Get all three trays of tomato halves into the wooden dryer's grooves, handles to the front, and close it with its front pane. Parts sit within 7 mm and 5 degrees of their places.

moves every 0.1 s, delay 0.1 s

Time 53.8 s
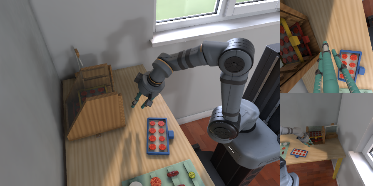C542 R495668414466591525576512563046e569578373

R539509471505509492500
R539509471505509492500
R538509471506508492500
R538508471506508492500
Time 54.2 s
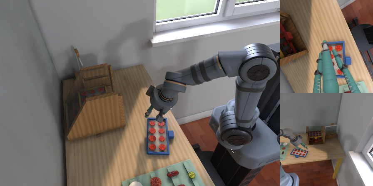C542 R512672401479591536584499553047e578578363

R536508472505508493500
R531507476504507494500
R525505481503505495500
R517504487502504496500
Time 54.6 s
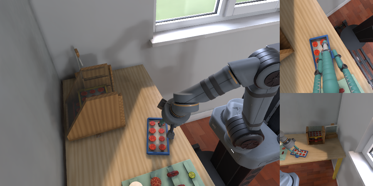C542 R527675390491589544589487544047e584578358

R510503493501503497500
hold
R500500499
R500500499
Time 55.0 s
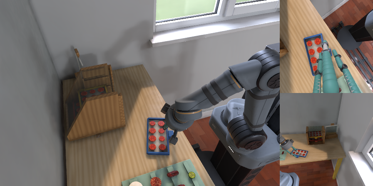C542 R531676387496589546590484541047e584578356

hold
hold
R500502500
R499505500
R499508499
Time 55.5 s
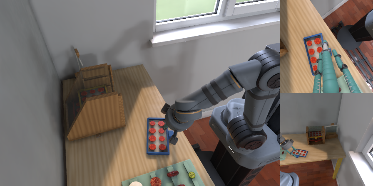C542 R531676387496589545590484541047e583578356

R499510498
R499512498
R499512499
R500512500
